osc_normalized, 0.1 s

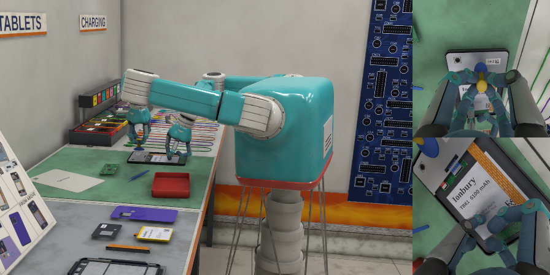R 407 47 820, 34 12 -93, -88 -31 -36, 5, tips 0 1 123, 19 0 91, 0 19 91, -19 0 91. L 521 68 868, 4 -11 -99, 91 -41 9, 11, tips 0 13 121, 12 0 121, 0 -11 121, -13 0 121. Base. Camera -283 1464 1303, 35 -90 -25, -93 -38 4

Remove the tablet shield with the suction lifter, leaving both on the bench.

[0.000, 0.001, -0.011, 0.000, 0.000, 0.000, 0.90, 0.000, 0.000, 0.000, 0.000, 0.000, 0.000, 0.000, 0.000, 0.000, 0.000, 0.000, 0.000, 0.006, 0.003, -0.049, 0.049, 0.017, 0.000, 1.00, 0.000, 0.000, 0.000, 0.000, 0.000, 0.000, 0.000, 0.000, 0.000, 0.000, 0.000, 0.000, 0.000, 0.000, 0.000]
